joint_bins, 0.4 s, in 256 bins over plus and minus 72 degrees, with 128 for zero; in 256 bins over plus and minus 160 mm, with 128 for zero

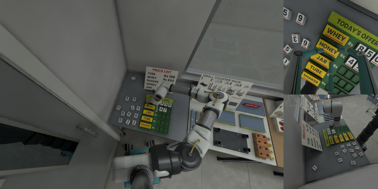R joints 82 51 -108 103 -99 59 -15, 460 -160 59, 5 14 -99, -36 -92 -15, 56, tips 0 -35 200, 30 17 200, -29 18 199. Torso joints 449. Base. Camera 43 -17 1154, 45 -5 -89, -12 -99 0

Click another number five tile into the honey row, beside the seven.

125 109 133 111 132 126 128 82 128 128 128 128 128 128 128 128 128 128 128 128 128
